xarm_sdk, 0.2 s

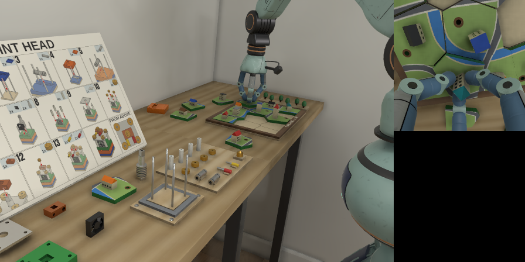R 439 -303 44, 1 0 -100, 64 77 1, 14, tips 0 -14 147, 14 8 146, -13 7 147. Base. Camera 10 850 380, 45 -82 -36, -86 -50 7
arm.set_servo_cartesian([439.5, -302.7, 44.2, 179.4, 0.4, 140.1])
arm.set_gripper_position(86)
arm.move_thumb(0.0, -14.1, 146.8)
arm.move_index(14.2, 8.2, 146.1)
arm.move_middle(-13.0, 7.3, 146.9)
base.move(0.0, 0.0, 0.0)

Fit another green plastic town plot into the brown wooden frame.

arm.set_servo_cartesian([440.0, -303.4, 41.4, 179.4, 0.4, 138.8])
arm.set_gripper_position(0)
arm.move_thumb(0.0, -8.2, 144.0)
arm.move_index(7.7, 5.9, 143.4)
arm.move_middle(-5.2, 1.1, 142.3)
